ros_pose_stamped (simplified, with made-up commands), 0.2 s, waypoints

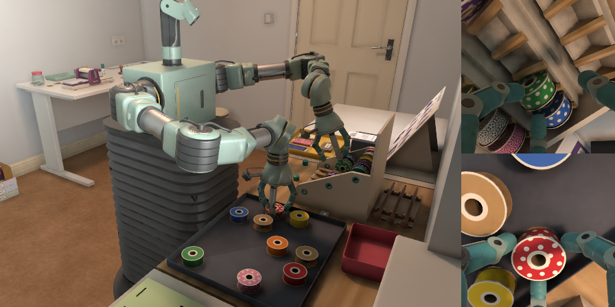R 456 -60 28, 0 0 -100, -29 96 0, 51, tips 0 -33 147, 29 17 147, -29 17 147. L 550 195 127, 37 11 -92, -93 6 -37, 52, tips 0 53 147, 21 -12 147, -21 -12 147. Base. Camera 862 -910 594, -51 77 -39, 83 55 1
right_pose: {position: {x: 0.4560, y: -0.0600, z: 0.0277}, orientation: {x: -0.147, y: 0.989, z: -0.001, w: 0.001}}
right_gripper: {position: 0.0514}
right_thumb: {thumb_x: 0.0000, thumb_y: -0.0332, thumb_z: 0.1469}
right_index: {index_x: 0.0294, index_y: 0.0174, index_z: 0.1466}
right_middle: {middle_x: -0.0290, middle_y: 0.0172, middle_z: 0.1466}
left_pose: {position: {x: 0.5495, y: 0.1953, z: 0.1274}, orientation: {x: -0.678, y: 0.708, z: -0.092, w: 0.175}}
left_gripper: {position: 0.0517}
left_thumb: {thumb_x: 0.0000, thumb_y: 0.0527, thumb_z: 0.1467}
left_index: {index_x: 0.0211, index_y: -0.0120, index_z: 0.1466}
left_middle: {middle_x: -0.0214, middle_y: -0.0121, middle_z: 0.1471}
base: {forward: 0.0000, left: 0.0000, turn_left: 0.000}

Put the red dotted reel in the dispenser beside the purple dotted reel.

right_pose: {position: {x: 0.4560, y: -0.0595, z: 0.0413}, orientation: {x: -0.147, y: 0.989, z: 0.003, w: 0.001}}
right_gripper: {position: 0.0348}
right_thumb: {thumb_x: 0.0000, thumb_y: -0.0252, thumb_z: 0.1449}
right_index: {index_x: 0.0194, index_y: 0.0114, index_z: 0.1436}
right_middle: {middle_x: -0.0200, middle_y: 0.0112, middle_z: 0.1436}
left_pose: {position: {x: 0.5323, y: 0.1761, z: 0.1598}, orientation: {x: -0.688, y: 0.700, z: -0.126, w: 0.143}}
left_gripper: {position: 0.0518}
left_thumb: {thumb_x: 0.0000, thumb_y: 0.0526, thumb_z: 0.1467}
left_index: {index_x: 0.0211, index_y: -0.0122, index_z: 0.1466}
left_middle: {middle_x: -0.0207, middle_y: -0.0122, middle_z: 0.1473}
base: {forward: 0.0000, left: 0.0001, turn_left: 0.000}
